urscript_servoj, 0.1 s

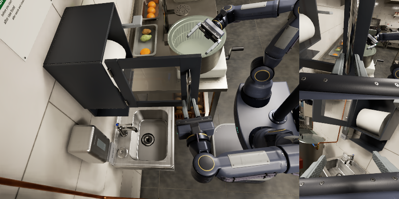R joints 15 -17 -10 117 71 66 52, 399 -226 1293, 68 73 -7, 70 -62 35, 110. L joints 12 9 5 71 61 92 97, 456 156 1405, 15 -98 -14, -99 -15 0, 22. Torso joints 538. Camera 471 484 2035, 17 -48 -86, -99 -6 -16
servoj([0.2553, -0.3017, -0.1713, 2.0370, 1.2415, 1.1489, 0.9111]) # right
rq_move(0) # right
servoj([0.2014, 0.1638, 0.0906, 1.2369, 1.0717, 1.5982, 1.6847]) # left
rq_move(204) # left
set_torso([0.538])

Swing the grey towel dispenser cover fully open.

servoj([0.2568, -0.2965, -0.1763, 2.0345, 1.2426, 1.1528, 0.9073]) # right
servoj([0.2044, 0.1689, 0.0858, 1.2257, 1.0676, 1.6066, 1.6901]) # left
rq_move(177) # left
